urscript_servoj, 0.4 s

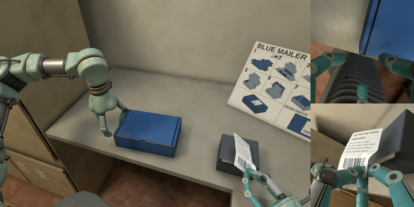R joints 68 78 -77 105 -3 36 -113, 531 -269 105, 54 84 0, 0 0 -100, 0, tips 0 -6 145, 6 3 146, -3 3 144. L joints 122 41 -99 107 -100 112 2, 440 185 123, 0 -5 -100, 90 -44 3, 58, tips 0 37 146, 32 -19 146, -32 -19 146. Torso joints 133. Base. Camera 157 -238 615, 61 47 -64, 58 -81 -5
servoj([1.1938, 1.3550, -1.3505, 1.8348, -0.0595, 0.6204, -1.9776]) # right
rq_move(255) # right
set_thumb([0.000, -0.006, 0.145]) # right
set_index([0.006, 0.003, 0.146]) # right
set_middle([-0.003, 0.003, 0.144]) # right
servoj([2.1215, 0.7226, -1.7359, 1.8715, -1.7389, 1.9484, 0.0373]) # left
rq_move(150) # left
set_thumb([0.000, 0.037, 0.146]) # left
set_index([0.032, -0.019, 0.146]) # left
set_middle([-0.032, -0.019, 0.146]) # left
set_torso([0.133])
set_base([0.000, 0.000, 0.0000])

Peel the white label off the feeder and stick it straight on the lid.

servoj([1.2836, 1.4118, -1.3475, 1.8949, -0.1344, 0.6077, -1.8197]) # right
rq_move(188) # right
set_thumb([0.000, 0.019, 0.126]) # right
set_index([-0.026, -0.016, 0.114]) # right
set_middle([0.026, -0.015, 0.115]) # right
servoj([2.1207, 0.7219, -1.7362, 1.8702, -1.7388, 1.9482, 0.0365]) # left
set_middle([-0.033, -0.019, 0.146]) # left
set_base([0.000, 0.000, 0.0003])
